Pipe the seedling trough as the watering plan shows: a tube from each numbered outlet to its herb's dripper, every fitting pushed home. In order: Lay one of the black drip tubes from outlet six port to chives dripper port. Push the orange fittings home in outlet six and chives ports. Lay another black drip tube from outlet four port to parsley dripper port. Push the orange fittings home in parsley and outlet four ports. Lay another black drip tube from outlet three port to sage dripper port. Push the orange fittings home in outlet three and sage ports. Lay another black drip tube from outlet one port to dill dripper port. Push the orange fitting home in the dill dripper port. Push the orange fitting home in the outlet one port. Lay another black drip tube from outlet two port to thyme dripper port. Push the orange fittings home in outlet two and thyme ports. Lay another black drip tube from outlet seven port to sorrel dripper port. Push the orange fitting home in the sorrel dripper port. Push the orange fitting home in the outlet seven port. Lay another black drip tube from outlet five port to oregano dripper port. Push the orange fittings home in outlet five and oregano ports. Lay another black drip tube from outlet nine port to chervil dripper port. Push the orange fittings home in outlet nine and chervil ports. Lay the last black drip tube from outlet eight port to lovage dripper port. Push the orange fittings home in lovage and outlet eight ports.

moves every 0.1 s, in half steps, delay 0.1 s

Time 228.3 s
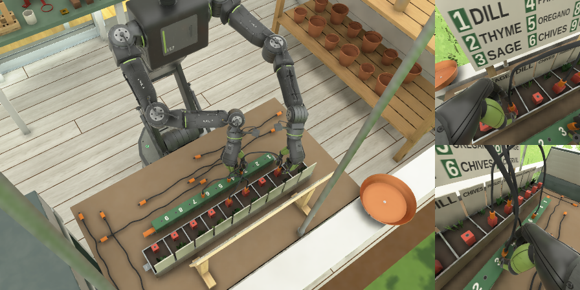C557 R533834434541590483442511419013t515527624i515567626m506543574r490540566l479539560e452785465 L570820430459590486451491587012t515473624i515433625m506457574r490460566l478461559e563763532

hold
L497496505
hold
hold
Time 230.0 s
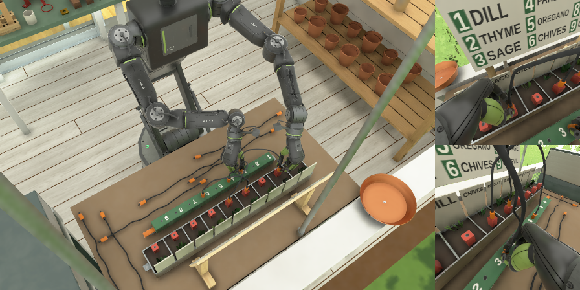C557 R533834434540590482442510419000t515536624i516557625m506543570r490540562l479539556e452785465 L570820430459590485451492587000t515463624i516442625m506456571r490460563l479460556e564763533

R503510508486500511500t506538479i508461476m500500497r500500497l500500498 L494508509486500492500t503473488i505527487m500500497r500500497l500500498
R503510506489500508500m500500497l500500498 L496510509491500494500t504469485i506531484m500500497l500500498
R501508504m500500497r500501497 Lt505466482i508535480m500500497r500499497l500499498
Rm500500497l500501498 Lt505463479i508538477m500500497l500499498
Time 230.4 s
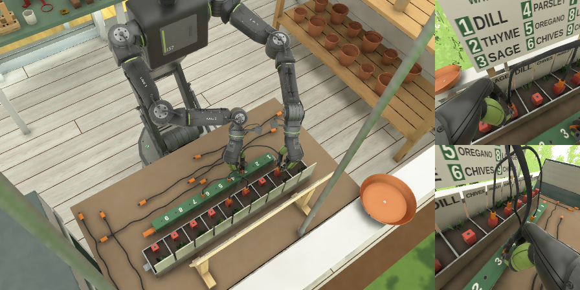C557 R533834435536590475441501419000t515536624i516557626m506544566r491540559l479539553e455785467 L570821430463590478451501587000t515463624i516442625m506456567r490460559l479460553e567762537

Lm500500497r500499498
Lm500499498r500499498l500499499
R498508502500500502500m500501499r499501499l500501499 Lt505464480m500499498
hold
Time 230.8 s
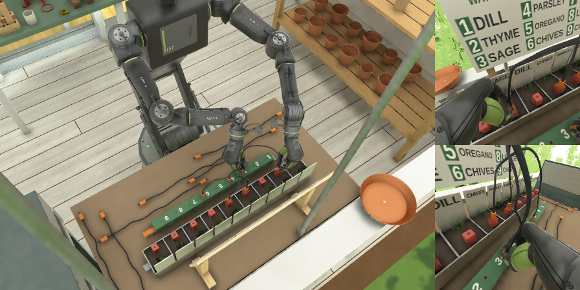C557 R534834435535590475441500419000t515536624i516557626m506544564r491541557l479540551e456785468 L570821430463590478451501587000t515462623i516442625m506456563r490459557l478458551e568763537

Lr500498499
R500510500t507537480r500502499l500501500 L498512502502500502500
R502512498 L498514502505500503500
hold
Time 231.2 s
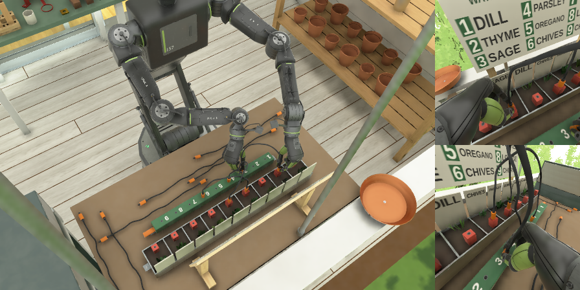C557 R534834435535590474441500419000t514536623i517557626m506545563r490542556l478542551e456785468 L570821430462590478451500587000t515462623i516442625m506455563r490457556l478458551e567763536

hold
hold
hold
R498522502 L497526505
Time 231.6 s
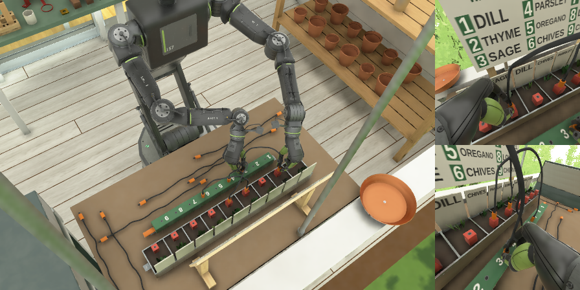C557 R534834434535590474441500419000t515537623i517557626m506545563r490543556l478542551e456785468 L570821430462590479451499587000t515462623i516442625m506455563r490457556l478458551e567763536

R499532504 L497538507
R499530504 L495538507
R501524504
R499520506504498501500 L488516500
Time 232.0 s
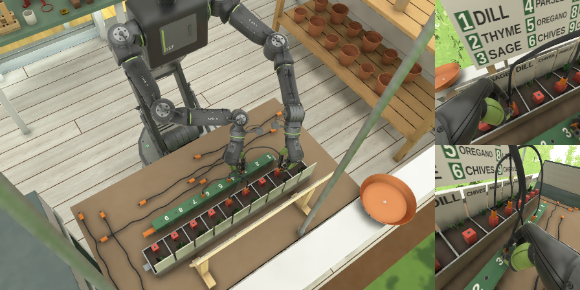C557 R535836434535590474441499419000t516538623i517556625m506545563r490543556l478542551e457786469 L571824431462590479450500587000t512454620i517448623m506455562r490457556l478458551e566765536

Rt503531482i507466478 Lt508476488i506527484
Lt505506505i498491503m500501512r500503511l501503508
Lt506511508
Rt503532482i507466477 Lt507508506i498491504
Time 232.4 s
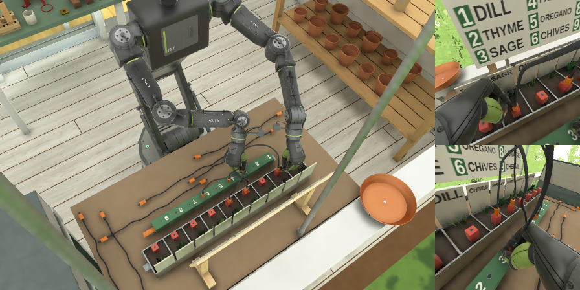C557 R535838434535590475442500419000t517543622i517550624m506545563r490543556l478542551e457786469 L572825430462590479450499587000t508451620i518452622m507457568r490459561l479460555e567765537

R493504505t502528485i506469481m500500501r500500501l500500501 L487508504t508506504i499492503m500500502r500500502
R496502501t500511495i502486492m500498503r500500503 L494504499500500500500t507513503i498489502m500500501l500500501
R496500499500500500500t499491502i499508500m500500506r500498508l501498504 L496502499t507520502i498484502
R496500499t498483503i497516501m500501508r500498505l501497507 Lt506521502i498483503
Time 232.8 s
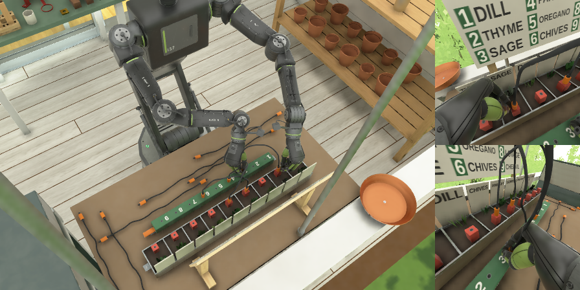C557 R535838434535590475442500419000t518542622i521551624m506544565r490543558l478542552e457786469 L572824430462590479450500587000t509457623i517447623m506456574r490460566l479461559e567765537

Rm500501507r500499503 Lt506516500i498485502
Rt497486502i497512501m500500505r500500502 Lt505512500i499495500
Rt497490501i497507500m500500502l500500502 L496498501i500499500
Rt497491500i497505500m500499501r500500502 Lt500500501i500501500
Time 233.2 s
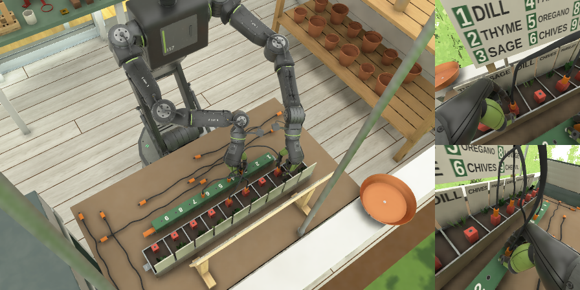C557 R535838434536590475442500419010t517530624i516565625m506544573r490541562l479539558e457786469 L571825430462590479450499587017t515475624i515431626m506456575r490460566l479461560e566766536

Ri498504500m500499501r500500502 L498496502t499497501
hold
R493500505t499503500i500499500r500499501 L503494506
R484496511t501514498i502489498m500500498r500499499l501500498 L512490510t500499500
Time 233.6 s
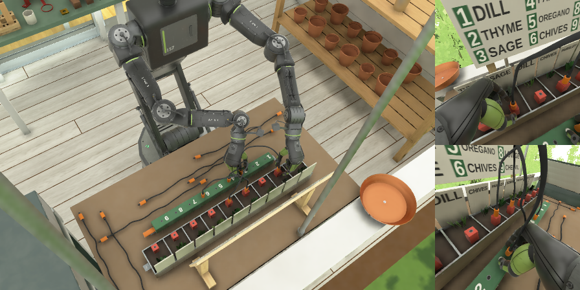C557 R535837434536590475442500419017t515524624i515569625m506543574r490541565l478539559e456786469 L571825430462590479450499587016t515475624i515432626m506456575r490460566l479461560e567765537

R474476527500500502500t502525494i504478494m500500497r500500497e483494485 L521470525500500498500t500499500
R471444544501498504500t503528490i505474490m500500497l501500497e484484479 L524442542501500496500e537454538
R472430556499494508500t499490502i499508502m500500502r500500502l500500502e489480482 L523428561505500493500
R469436554501492516500r500500502l500500502 L514436577508500488500
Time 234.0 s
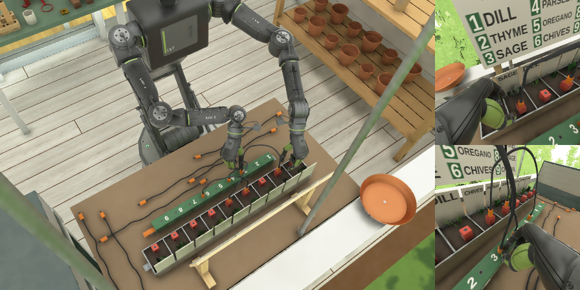C557 R531832439534591475442500418000t517543620i518553621m507543572r490541563l479539557e453785466 L576819435463591479450500587015t515474624i515432626m506456575r490460566l479461560e572760542

R463454541502488522500i496514504 L504460587511500482500
R456476526503484528500i498505501r500500501l500500501 L497486594514500477500
R450490517504482532500e484476481 L493504597516500477500
R448494514504482532500e483462475 L492510599516500475500
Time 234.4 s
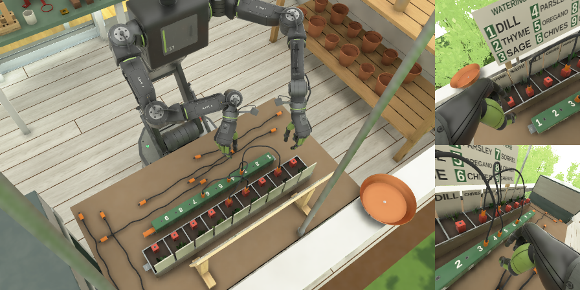C557 R523823449522595479451492413013t515527624i516568626m507543574r490541565l479539559e451781463 L579810454476596486449500586015t515474624i515432626m506456575r490460566l479461560e581747557

R446496514503482530500e485448472 L492512601516500475500
R444496514504482532500e487442474 L492512603518500474500
R446498514504482532500e490444479 L492512601518500474500
R446500514504482532500e493450485 L494514601518500474500
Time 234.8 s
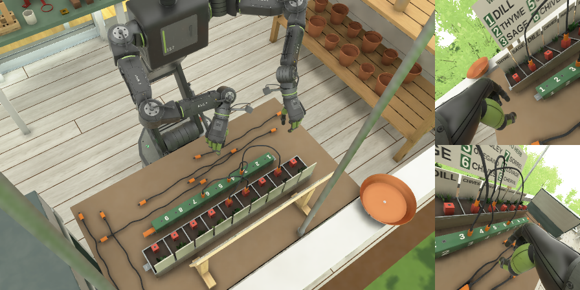C557 R509822452499599483469483407014t515526624i515568626m507543574r490540566l479539560e446768456 L579814479498600498449500586015t515474624i515432626m506456575r490460566l479461560e585742575

R452500513505482530500e498454490 L494514591518500474500
R461504511506482531500e508462497 L493518572518500474500
R471506509504482532500e514466501 L493518552517500472500
R481506506503482530500e521468506 L495516538517500472500
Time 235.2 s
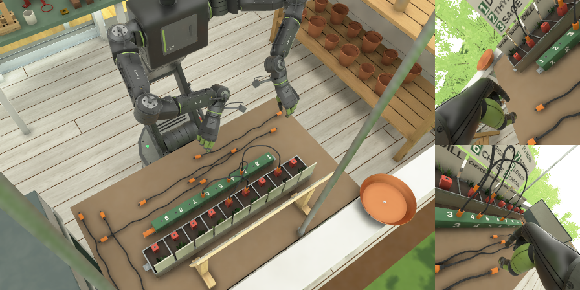C557 R500823455481597484484481403014t515526624i515568626m507543574r490540566l479539560e446761455 L579817496514599508449500586015t515474624i515432626m506456575r490460566l479461560e586742581

R487504504503482530500e526464509 L493514528518500474500
R489506504504482532500e531472513 L492514524516498475500e498510468
R487508506504482532500e526486511 L494516523515498473500e498524468
R487508506503482530500 L494516525515500473500e496524466
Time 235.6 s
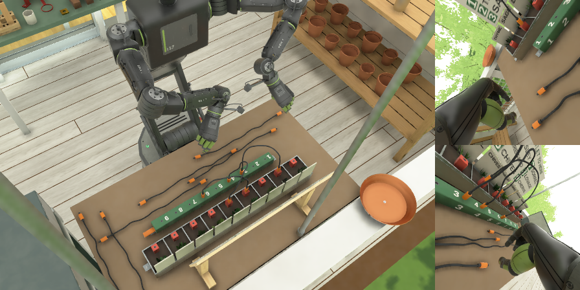C557 R495825456458589482505483402014t515526624i515568626m507543574r490540566l479539560e453754457 L580821504536591521448501585015t515474624i515432626m506456575r490460566l479461560e585744575

R487506506503482530500 L494514523516500475500e493516461
R487508504503480530500 L492518524516500475500e493522461
R489510504503480530500 L494518523515500473500e494532465
R489510504501482530500 L494516523515498473500e490536465
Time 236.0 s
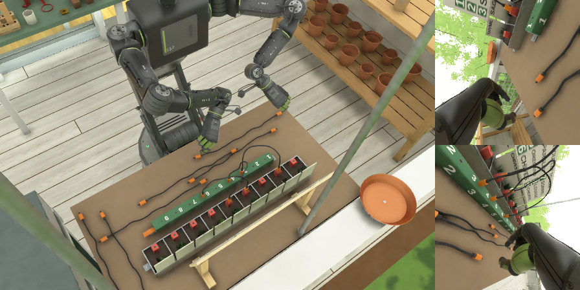C557 R492826457441578477523488403014t515526624i515568626m507543574r490540566l479539560e457753459 L580825510553579531448501585015t515474624i515432626m506456575r490460566l479461560e584749567

R489514506501482530500 L494520523516498475500e489530461
R489512506503482530500 L496522521516500475500
R491524504502486522500 L497530515513500479500
R491548504502494510500 L496548511
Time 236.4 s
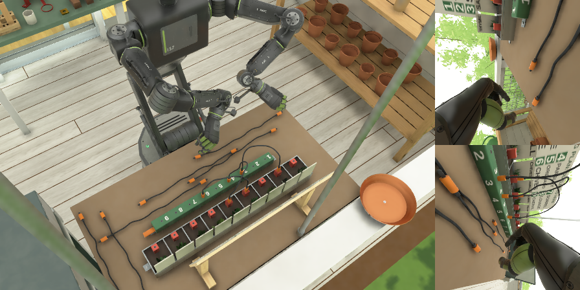C557 R490829457430565470536496407014t515526624i515568626m507543574r490540566l479539560e460755462 L580828515565565539448502585015t515474624i515432626m506456575r490460566l479461560e582754561

R492544503 L497544507
R494520501 L497522505
hold
hold
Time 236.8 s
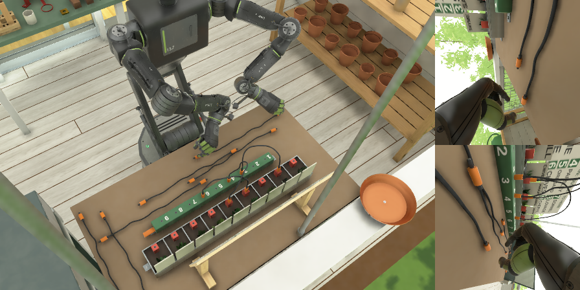C557 R489837458428561469539499408014t515526624i515568626m507543574r490540566l479539560e462760463 L580837516568562541447502585015t515474624i515432626m506456575r490460566l479461560e580760558

hold
R505518503500498500500 L493514493500498500500
R511536506500496500500 L488530488500496500500
R512540508500494500500e504546513 L488534488
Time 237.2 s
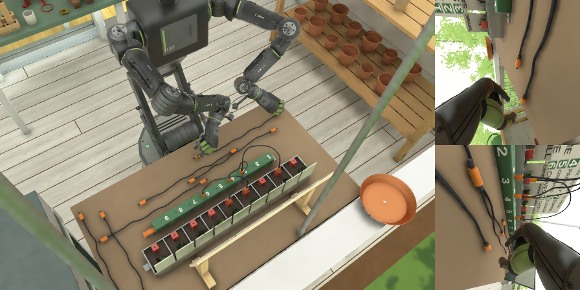C557 R489838458428562468539498408014t515526624i515568626m507544574r490540566l479539560e462761464 L579838516567562541447502585015t515474624i515432626m506456575r490460566l479461560e580761557

R507532505e493548507 L492526491
R501524504e493538505 L493520497
R498516502e494524503 L496514501
R498514500e499516504 L498512500
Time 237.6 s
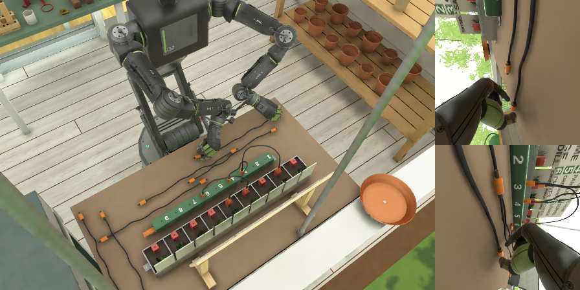C557 R492846459429562467541499409014t515526624i515568626m507544574r490540566l479539560e462772466 L578845514567562542446502584015t515474624i515432626m506456575r490460566l479461560e577767553

R498512500e499512504 L498510500
R498506500 L498506500
R498502500
hold
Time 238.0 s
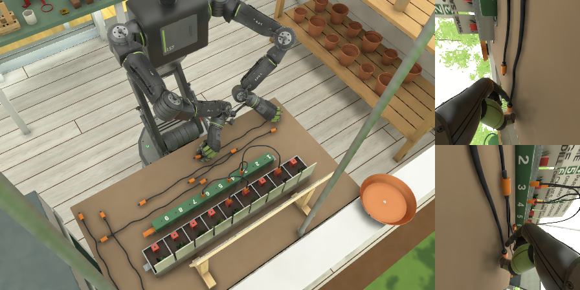C557 R492848459429562467541498409014t514527624i515568626m507544574r490540566l479539560e462773467 L578847514567562542446502584015t514474624i515432626m506456575r490460566l479461560e577768553

Rt501500501
Ri500499500 Lt502500500i500501500
R496498501t502500501 L496498503
R496496499 L496496503
R496498499 L498498502500498500500t503500500
R496502501 L498500502
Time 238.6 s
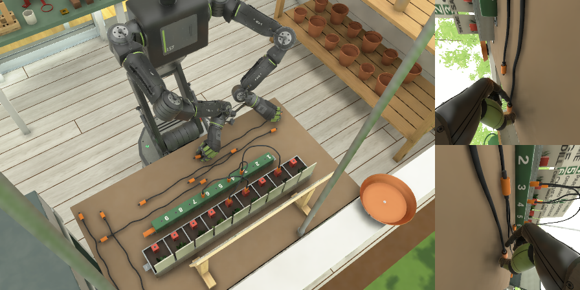C557 R492848459429562467541499409014t515526625i515567626m507543574r490540566l479539560e462773466 L578847514567562542446502584014t514474624i515432626m506456575r490460566l479461560e577768553

Rt502500500
Li500499500
hold
Rt503499500i500501500
Rt502506500i500494500 Lt502496500i500505500
L498502500t501496500
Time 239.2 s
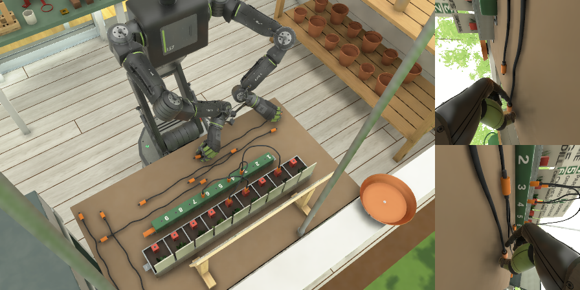C557 R492848459429562467541499409013t514527625i515567626m507543574r490540566l479539560e462773466 L578847514566562542445502584014t514473624i515432626m507456575r490460566l479461560e577768553

R498502500t501506500i500494500 Li501507499
Rt501507499i501493499 Lt501496500i501507499
Rt501506499i501492499 Lt501496500
Rt501506500 Lt501496500i501506500
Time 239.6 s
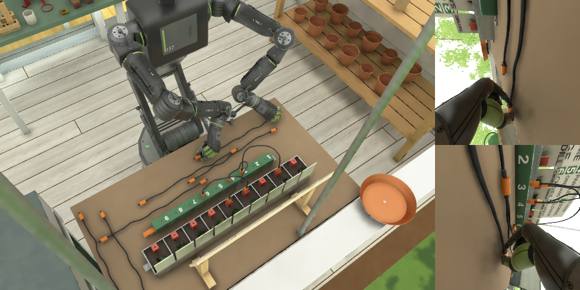C557 R492848459429561466541498409004t514534624i515562626m507543574r490540566l479539560e462773467 L578847514567562542445502584007t514469624i515437626m506456575r490460566l479461560e577768553

R496502503t501500500 Lt501496500i501506500
Rt501506498i501490497m500500499l500500499 Lt501496500i501507499
Rt502512495i503484494m500500497r500500497l500500497 Lt500496500i501509499
Rt503518493i504479492l501500497 Lt500495500i501509499
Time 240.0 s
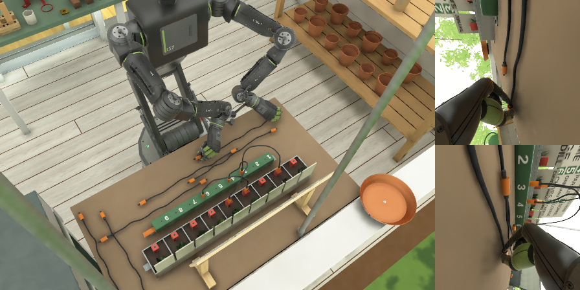C557 R492848459429561466541498409001t514536624i515560626m507544573r490540565l479539559e462773466 L578847513567561542445503584003t514466625i515439627m506456575r490460566l479461560e577768553

Rm500500497r500500497 Lt501497499i501507498
Rt502517494m500500497r500500497l501501497 Lt502490497i503514495m500500498r500500498l500499498
Rm500500497 Lt503484494i504520492m500500497r500500497l501500497
Rm500500497r500500497 Lt502482493i504521491m500500497l501499497
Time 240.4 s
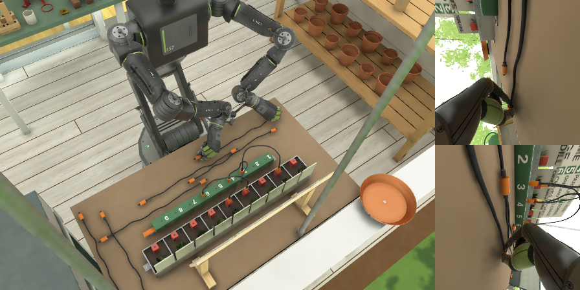C557 R492848458429561466541498409000t515536624i516560626m507544570r490540562l479539555e462773466 L578847513567561542445503584001t515464624i516440626m506456574r490460565l478461559e577768553

Rm500500497r500500497l500500498 Lt502481493i504522491m500500497r500500497l501499497
Lm500500497r500500497
Rm500500497r499501497l500500498 Lm500500497l500500498
L490510502503502504500m500500497r500500497l500500498
